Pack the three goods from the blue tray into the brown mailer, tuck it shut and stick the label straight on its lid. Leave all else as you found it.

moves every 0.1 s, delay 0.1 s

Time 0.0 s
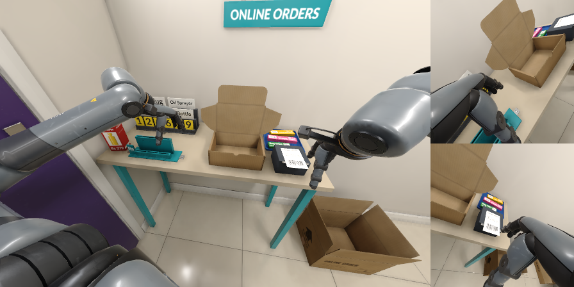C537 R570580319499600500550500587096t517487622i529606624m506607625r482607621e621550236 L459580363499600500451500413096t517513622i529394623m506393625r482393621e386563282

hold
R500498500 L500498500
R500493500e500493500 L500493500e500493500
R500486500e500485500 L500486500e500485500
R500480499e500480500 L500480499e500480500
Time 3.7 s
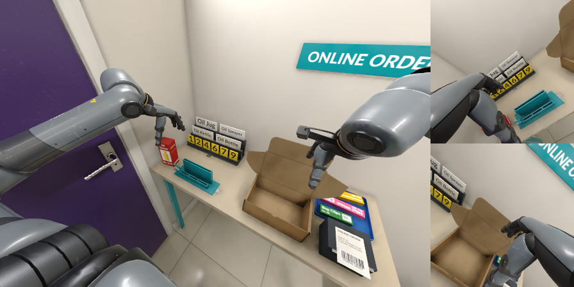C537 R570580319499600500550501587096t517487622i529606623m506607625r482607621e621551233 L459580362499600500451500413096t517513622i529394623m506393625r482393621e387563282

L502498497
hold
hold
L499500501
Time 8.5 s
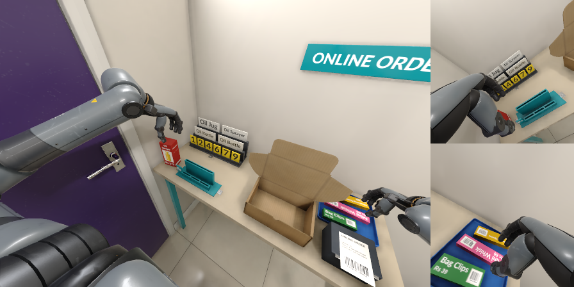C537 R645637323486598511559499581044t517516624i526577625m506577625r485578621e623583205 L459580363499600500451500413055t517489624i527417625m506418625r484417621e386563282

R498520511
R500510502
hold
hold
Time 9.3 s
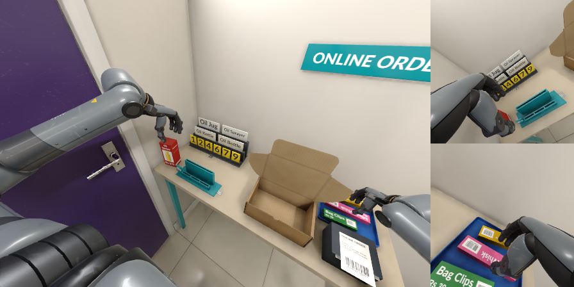C537 R645645328487598511559498581044t517516624i526577625m506577625r485578621e620590213 L459580363499600500451500413055t517489624i527417625m506418625r484417621e386563282

hold
hold
R500506498
R501512495
R501515496
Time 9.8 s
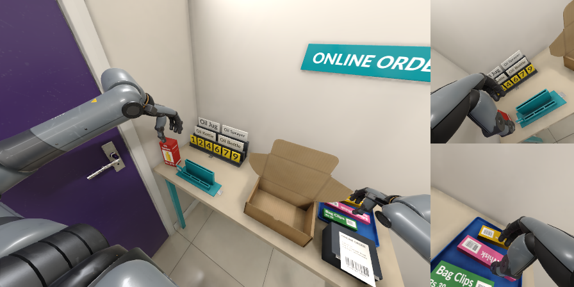C537 R645646328487599512559498581044t517516624i526577625m506577625r485578621e620590213 L459580363499600500451500413055t517489624i527417625m506418625r484417621e386563282

R501514499
R500513500
R499509500
R500505500
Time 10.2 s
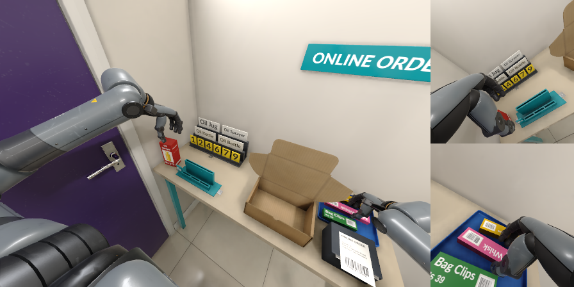C537 R645652327487598511559498581044t517516624i526577625m506577625r485578621e619593213 L459580363499600500451500413055t517489624i527417625m506418625r484417621e386563282

Rm500501500
hold
hold
Rt500503500i500497500m500498500r500497500
Rt500505500i500495500m500496500r500495500
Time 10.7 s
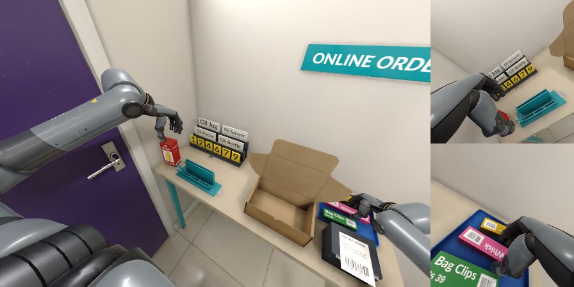C537 R645653327488598512558497581044t517516624i526577625m506577624r485578621e619593213 L459580363499600500451500413055t517489624i527417625m506418625r484417621e386563282

Ri499495500m500495500r500495500
Rt500505500i499494500m500496500r500495500
Rt500504500i499494500m500496500r500495500
Rt500501500i499494500m500496500r500495500
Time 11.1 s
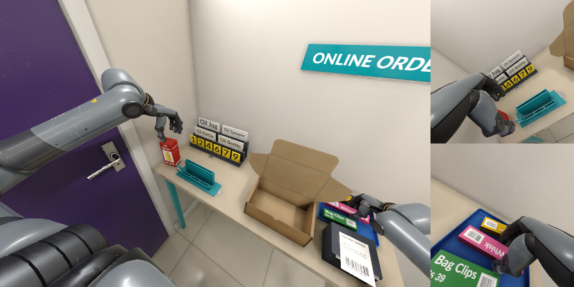C537 R645653327487599512559498581035t517521624i526572625m506572624r485573621e619593213 L459580363499600500451500413055t517489624i527417625m506418625r484417621e386563282

Rt500499500i500500499m500496501r500494500
Rt500503499i500497499m500501500r500499500
Rt500509499i500496499m500501500r500499500
Rt500512498i500494499r500499499
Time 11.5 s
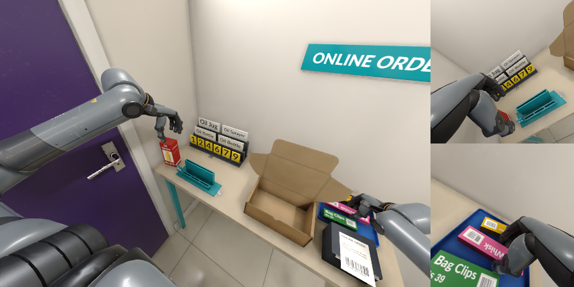C537 R645653327487598512559498581034t517519624i526569624m506569625r486568622e619593213 L459580363499600500451500413055t517489624i527417625m506418625r484417621e386563282

R500498500m500499499
R500490500m500498499
R499480498t501509498r500499500
R493468490m500499500e509482485
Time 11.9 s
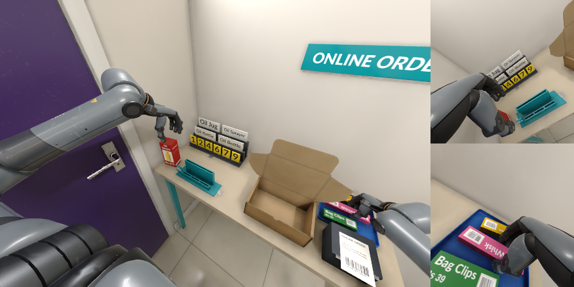C537 R645652327487598511559498581032t517521624i526569625m506570624r485569621e619593213 L459580363499600500451500413055t517489624i527417625m506418625r484417621e386563282

R485461479500498500500
R476464464501497500500
R469471452502496499500
R464476448502495499500
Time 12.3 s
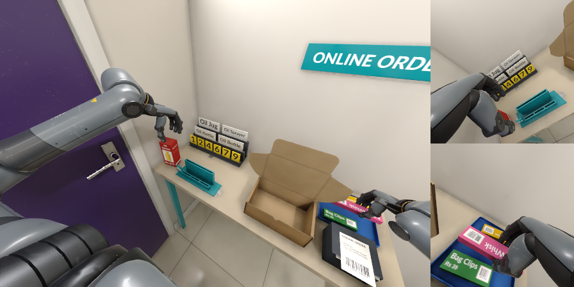C537 R639636318488598512557497582032t517521623i526569625m506570624r485570621e622584201 L459580363499600500451500413055t517489624i527417625m506418625r484417621e386563282

R459477452501494500500
R449481468500493500500
R441485487500493500500
R440492510500493500500e502516512
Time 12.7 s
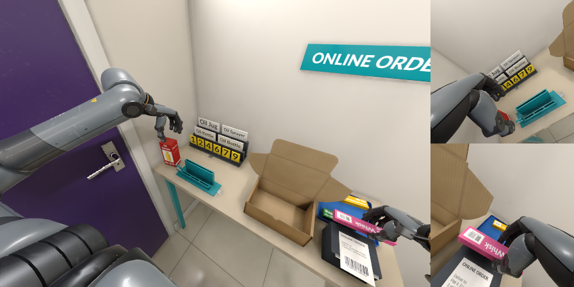C537 R622626299489598514550493586032t517521623i526569625m506570624r485570621e621569181 L459580363499600500451500413055t517489624i527417625m506418625r484417621e386563283

R442497528500493501500e505538533
R444499537500493501500e503545547
R445500538500493501500e499540554
R445499538500493500500
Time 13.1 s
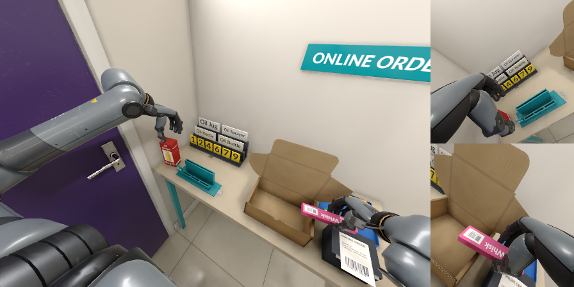C537 R596624308487598513541493591032t517521623i526569625m506570624r485570621e622581193 L459580363499600500451500413055t517489624i527417625m506418625r484417621e386563282

R446499536500494500500
R457499528501495500500
R472500519501496501500
R487500509
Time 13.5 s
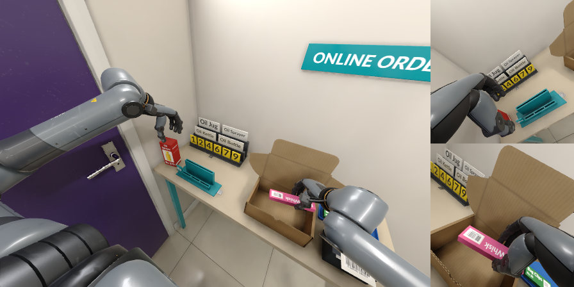C537 R574624323486598512533493594032t517521623i526569625m506570624r485570621e618594216 L459580363499600500451500413055t517489624i527417625m506418625r484417621e387563282

R496500502
hold
R500500500500500500500
hold
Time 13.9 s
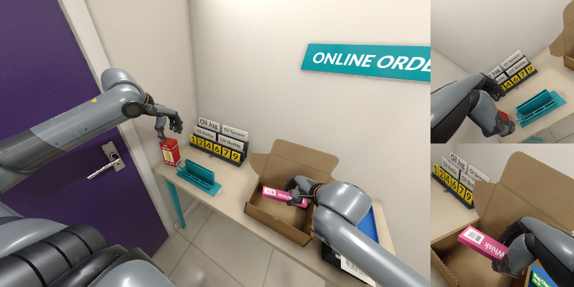C537 R570624326485598512531493595032t517521623i526569625m506570624r485570621e617595220 L459580363499600500451500413055t517489624i527417625m506418625r484417621e386563282

R500501500
R501508499500503500500
R501517498499505500500
R501527498499508501500
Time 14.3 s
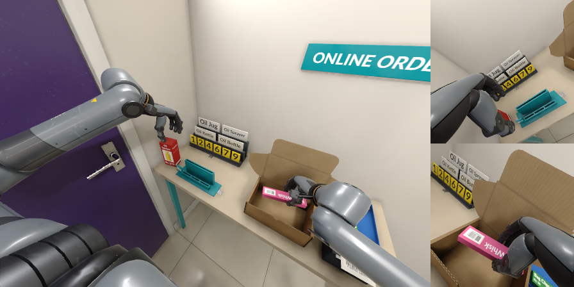C537 R570625326486598512533493594032t517521623i526569625m506570624r485570621e616596220 L459580363499600500451500413055t517489624i527417625m506418625r484417621e386563282

R501535499498510501500e491515499
R500538499498511501500e489516500
R500538498498511501500e488517499
R500535498498509501500e489515498
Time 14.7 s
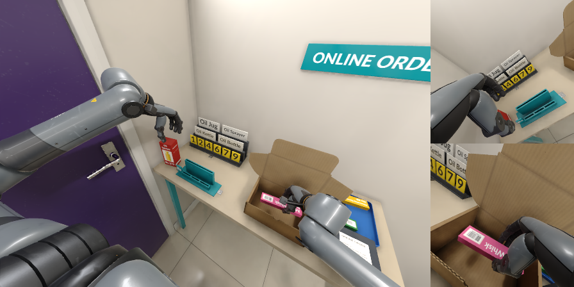C537 R570639325486598511546496589032t517521623i526569625m506570624r485570621e612602219 L459580363499600500451500413055t517489624i527417625m506418625r484417621e386563282

R501530498499507500500e490512499
R501519499500504500500
R500510500
R500503500
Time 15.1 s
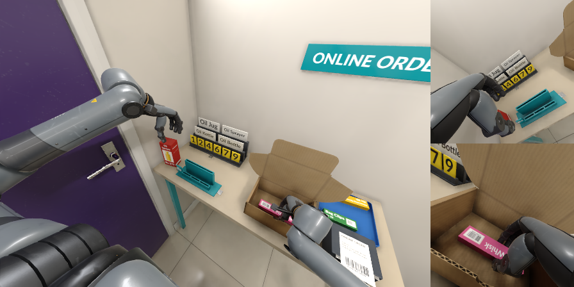C537 R570652324486598511555498584032t517521623i526569625m506570624r485570621e608608219 L459580363499600500451500413055t517489624i527417625m506418625r484417621e386563282

R500501500
hold
hold
R500500500t501506499i500495499
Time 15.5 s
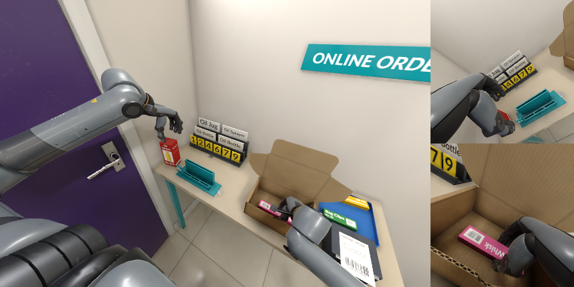C537 R570653325486598511555498584032t517521623i526569625m506570624r485570621e608608218 L459580363499600500451500413055t517489624i527417625m506418625r484417621e386563282

Rt500502500i500498500m500499500r500499500
R500499500t500499500i500501500m500501500r500501500
R499497501t500499500i500502500m500502500r500502500
R497488502499497498500t500498500i500502500m500503500r500503500
R495477503499493495500t500498500i500502500m500503500r500503500
R492463505499489492500t500495500i501507500m500506500r499507500
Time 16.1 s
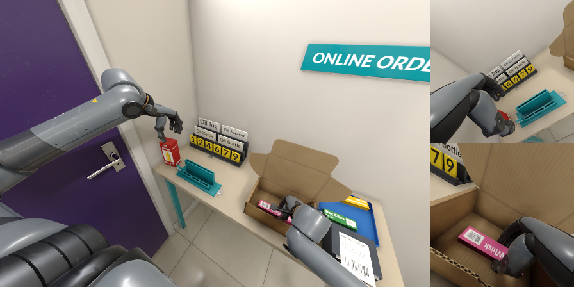C537 R570651325487599510553498585036t517519624i526571625m506572624r485571621e608607220 L459580363499600500451500413055t517489624i527417625m506418625r484417621e386563282

R492453506499487490500t500495500i501508500m500506500r499508500
R504453497498488491500m500505500e516474509
R521461485498490492500e522471489
R538477474e522474465
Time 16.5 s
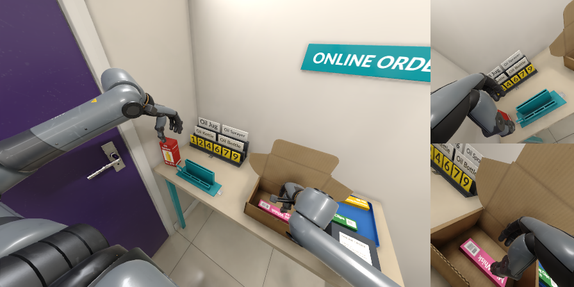C537 R569633326499600507537494593047t517515624i526579625m506578625r485579622e613599225 L459580363499600500451500413055t517489624i527417625m506418625r484417621e387563282

R550493465500500499500r500500499e519475446
R555500462500502500500
R555500462
R554500463499502500500
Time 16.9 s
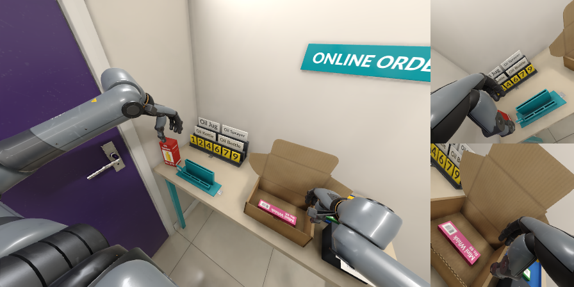C537 R589627312502600507534493594049t517514624i527579625m506579625r484580621e621587205 L459580363499600500450500413055t517489624i527417625m506418625r484417621e386563283

R555501465
R559502474500502501500e497452463
R562503485501503502500
R562505506502503504500
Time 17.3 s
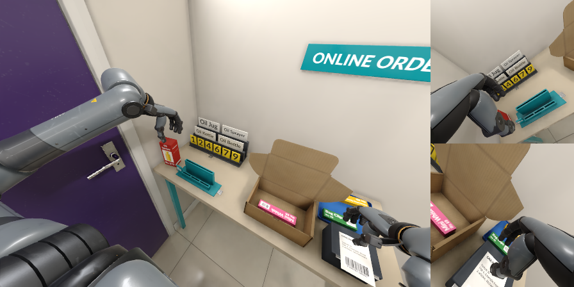C537 R614628298502600507536493593049t517514624i527579625m506579625r484580621e622568183 L459580363499600500451500413055t517489624i527417625m506418625r484417621e386563283

R559507525502503504500
R551509541501503503500
R541512552500503502500
R528515559498502499500
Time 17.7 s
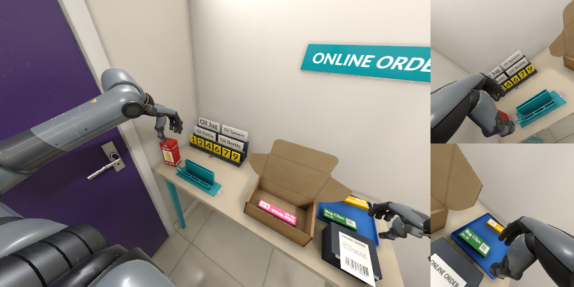C537 R639631306496600509541493591049t517514624i527579625m506579625r484580621e623571190 L459580363499600500451500413055t517489624i527417625m506418625r484417621e386563282

R518516562496501497500
R512519562495501496500
R509522557496501496500e485512568
R504522537498501496500
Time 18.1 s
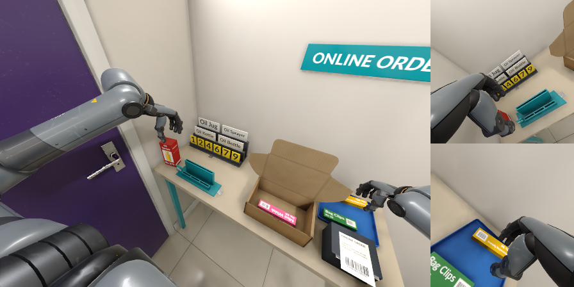C537 R649638332497600504542498590049t517514624i527579625m506579625r484580621e622584219 L459580363499600500451500413055t517489624i527417625m506418625r484417621e386563282

R500518515499500497500
R498512503
hold
hold
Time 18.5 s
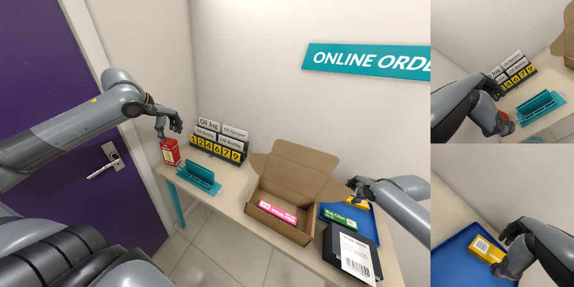C537 R651645341501600501543499590049t517514624i527579625m506579625r484580621e618586231 L459580363499600500451500413055t517489624i527417625m506418625r484417621e386563282

hold
hold
hold
hold
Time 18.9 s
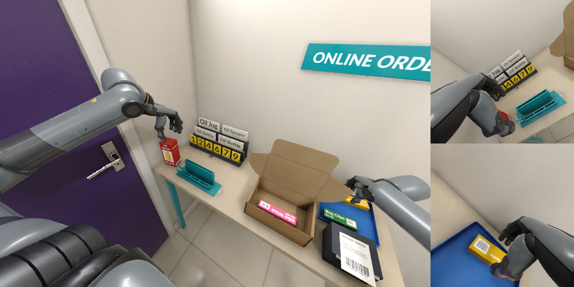C537 R650646341501600501543498590049t517514624i527579625m506579625r484580621e618587231 L459580363499600500451500413055t517489624i527417625m506418625r484417621e386563282

R499500500
hold
hold
hold
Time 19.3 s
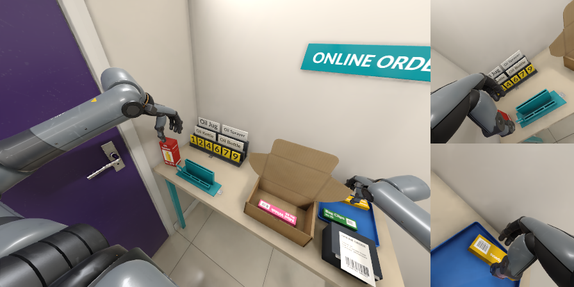C537 R650646341501600501543498590049t517514624i527579625m506579625r484580621e618587231 L459580363499600500451500413055t517489624i527417625m506418625r484417621e386563282

R500505500
R500510500
R500512500
R500512501500501500500
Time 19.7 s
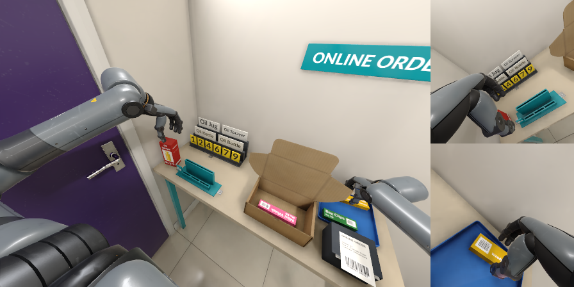C537 R650648341501600501543498590049t517514624i527579625m506579625r484580621e617588232 L459580363499600500451500413055t517489624i527417625m506418625r484417621e386563282

R500510501
R500508500
hold
hold
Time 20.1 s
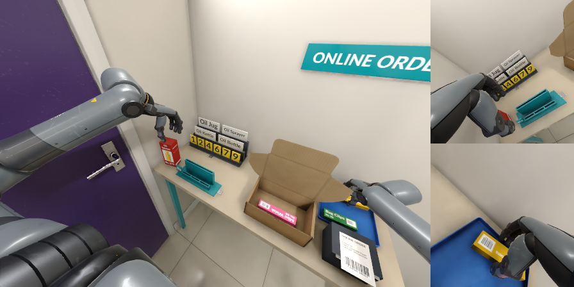C537 R650652342501600502543498590049t517514624i527579625m506579624r484580621e616589233 L459580363499600500451500413055t517489624i527417625m506418625r484417621e386563282

hold
Rm500502501
hold
R500500500
R500499500
R500499498
R498500496m500502500
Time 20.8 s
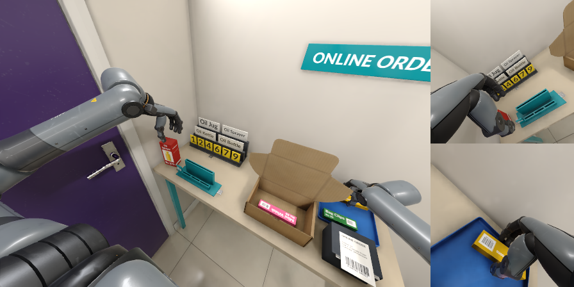C537 R650652342501600502543498590049t517514624i527579625m506579625r484580621e616590233 L459580363499600500451500413055t517489624i527417625m506418625r484417621e386563283

R497500493m500500499
R497500493
R499503497m500499500
R500507501
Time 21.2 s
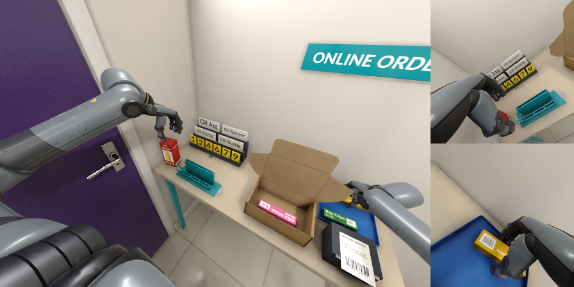C537 R649652339501600501543498590050t517514624i527580625m506580624r484580621e617590230 L459580363499600500451500413055t517489624i527417625m506418625r484417621e386563282

hold
R500502501
hold
Rt500501500
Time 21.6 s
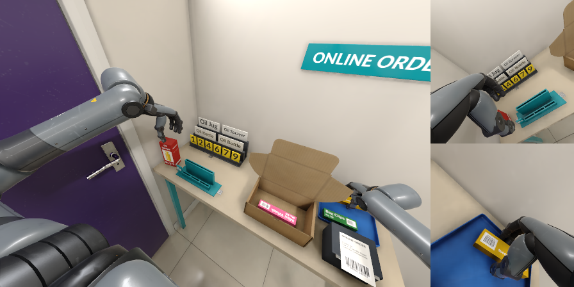C537 R649654339501600501543498590050t517513624i527580625m506580625r484580621e616590230 L459580363499600500451500413055t517489624i527417625m506418625r484417621e386563282

hold
hold
Rt500505500i500495500m500495500r500495500
hold
Ri500495500m500495500
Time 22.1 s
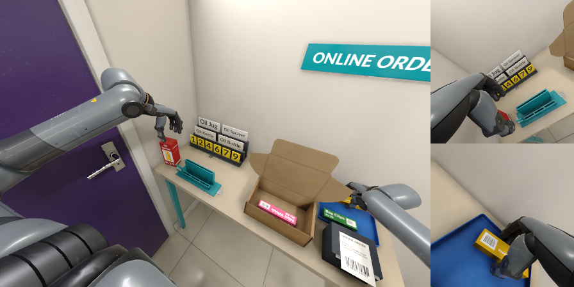C537 R649654339501600501543498590046t517515624i526577625m506577625r485578621e617590230 L459580363499600500451500413055t517489624i527417625m506418625r484417621e386563282

Rt500504500i500495500m500495500r500496500
Rt500504500i499495500m500495500r500496500
Rt500504500i499495500m500495500r500496500
Rt500501500i500499500m500499500r500495500
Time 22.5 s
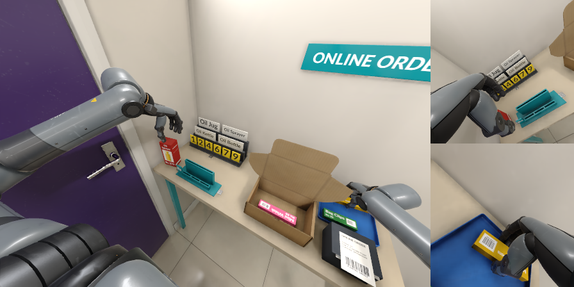C537 R649654340501600501543498590038t517518624i526572625m506572625r485573621e617590230 L459580363499600500451500413055t517489624i527417625m506418625r484417621e386563282

Rt501505499i500498499m500499499r501494500
Rt501509499i500496499m500498499r500499500
hold
R500496500t500510499
R500487500
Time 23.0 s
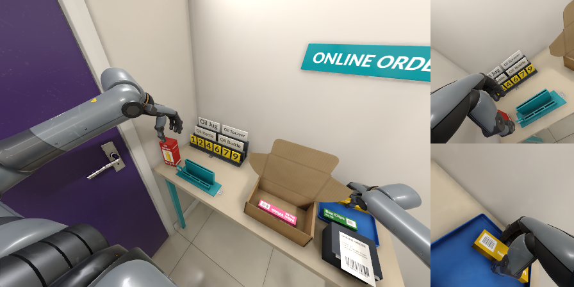C537 R649654339501600501543498590036t517518624i526571625m506571625r485571621e616590230 L459580363499600500451500413055t517489624i527417625m506418625r484417621e386563283

R501475496501500500500i500495499m500497499
R502463487502500501500
R503461471502499502500
R505466455503499503500e516477448
